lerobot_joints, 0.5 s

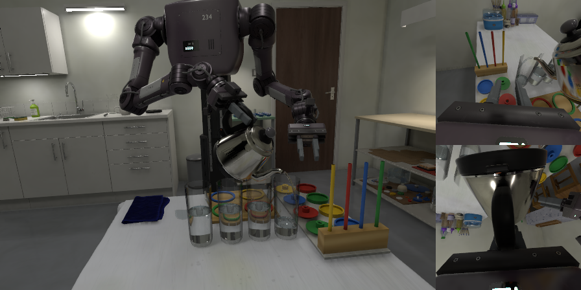R joints 24 9 -59 104 -27 -49 -140, 421 211 306, 41 69 -59, -86 51 0, 18. L joints -44 -1 34 118 -34 -12 14, 355 376 187, 84 1 -54, 1 -100 0, 30. Torso joints 875. Base. Camera 1125 280 395, -95 -22 -22, -21 98 -4
{"right_j1.pos": 24.2, "right_j2.pos": 9.1, "right_j3.pos": -58.8, "right_j4.pos": 103.8, "right_j5.pos": -27.2, "right_j6.pos": -48.6, "right_j7.pos": -140.2, "right_grip.pos": 16, "left_j1.pos": -44.1, "left_j2.pos": -1.4, "left_j3.pos": 33.6, "left_j4.pos": 118.1, "left_j5.pos": -33.5, "left_j6.pos": -12.2, "left_j7.pos": 14.1, "left_grip.pos": 27, "t1.pos": 874.6, "forward.pos": 0.0, "left.pos": 0.0, "turn_left.pos": 0.0}

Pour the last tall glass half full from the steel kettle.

{"right_j1.pos": 24.6, "right_j2.pos": 8.6, "right_j3.pos": -58.6, "right_j4.pos": 103.8, "right_j5.pos": -28.1, "right_j6.pos": -49.5, "right_j7.pos": -139.8, "right_grip.pos": 0, "left_j1.pos": -44.1, "left_j2.pos": -1.5, "left_j3.pos": 33.6, "left_j4.pos": 118.1, "left_j5.pos": -33.5, "left_j6.pos": -12.1, "left_j7.pos": 14.1, "left_grip.pos": 27, "t1.pos": 874.8, "forward.pos": -0.1, "left.pos": 0.1, "turn_left.pos": 0.0}
